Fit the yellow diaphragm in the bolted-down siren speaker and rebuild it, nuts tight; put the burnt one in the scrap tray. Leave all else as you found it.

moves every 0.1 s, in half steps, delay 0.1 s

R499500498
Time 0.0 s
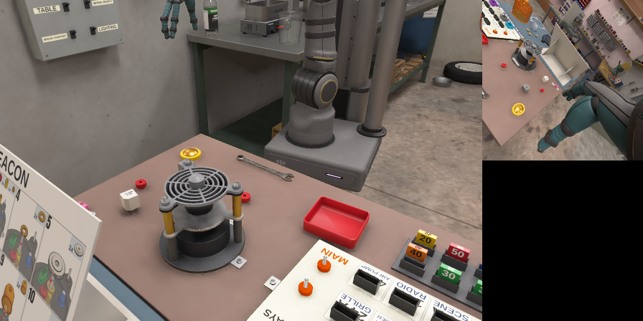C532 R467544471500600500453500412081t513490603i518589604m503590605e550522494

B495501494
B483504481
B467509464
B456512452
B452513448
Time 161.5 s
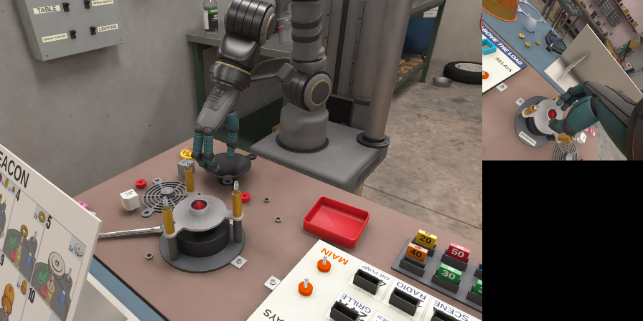C532 R494577372506600505433508426027t513520604i520559605m505559605e536517462

R526564480491492509500
R512558492
R502548499
R500534500
hold
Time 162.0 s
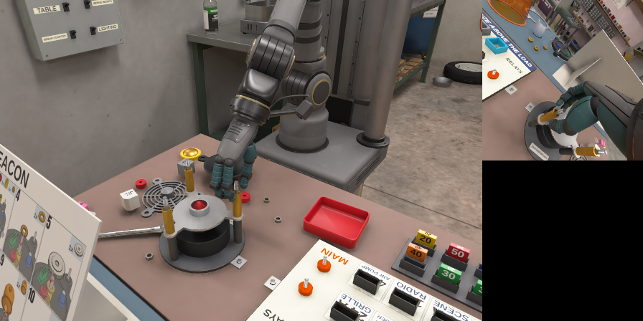C532 R499588368500600500436500423027t513520604i520559605m505559605e536517461

hold
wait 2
Rt500502500i500498500m500498500
Rt500504500i500496500m500495500
hold
Rt500504500i500496500m500495500
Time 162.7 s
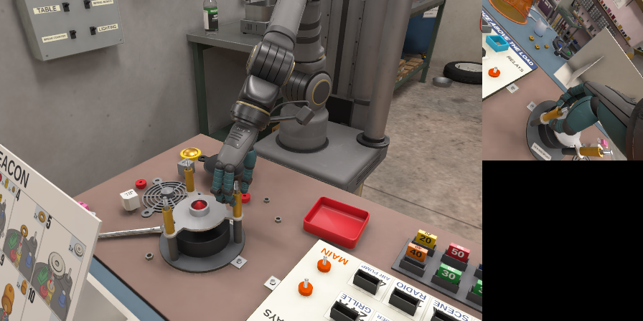C532 R499590368500600500436500423024t513521604i520557605m505557605e536517461

Rt500503500i500496500m500495500
Rt500503500i500496500m500495500
Rt500503500i500496500m500495500
Rt500503500i500496500m500495500
Rt500503500i500496500m500495500
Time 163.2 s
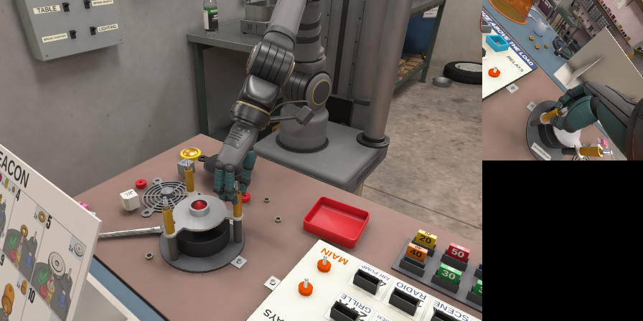C532 R499590368500600500436500423012t513526604i520552605m505550605e536517461

Rt500499500i500496500m500500499
Rt500502500i500499500m500498499
Rt500507498i499498499m500497498
Rt501510497i499498498m500495498
Rt501507498i499498499m500496498
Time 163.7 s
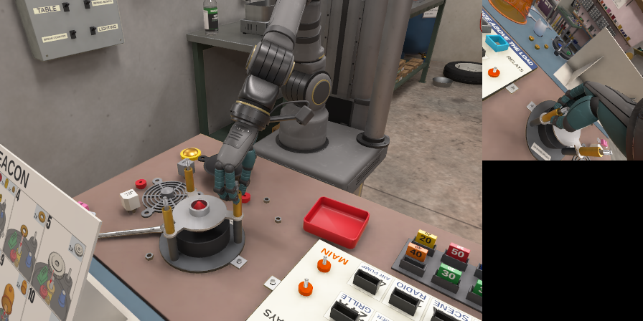C532 R499590368500600500436500423010t513526604i520549606m505548605e536517461

Rt501507498i500496499m500495498
hold
hold
R500484500t500507498
R500468500
